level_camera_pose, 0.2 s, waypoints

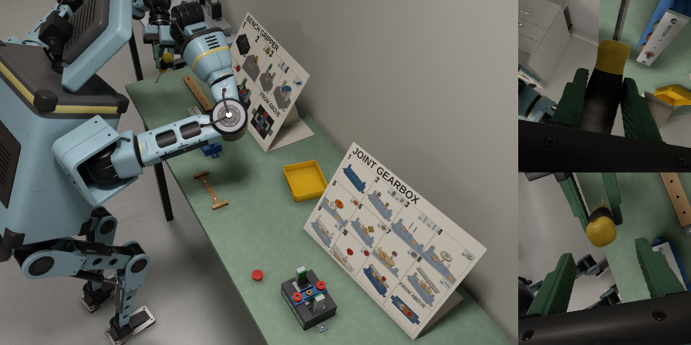R -269 882 1308, -37 83 41, 92 25 30, 58. L -308 957 1356, 11 67 -73, 91 23 35, 32. Base. Camera 1184, 0 74 68, 100 0 0
R433721577463583541592525530058 L423739589511567427591523535032 B500500500

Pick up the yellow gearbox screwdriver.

R431722578463583542591523534058 L423739589511567427591523535000 B500501499
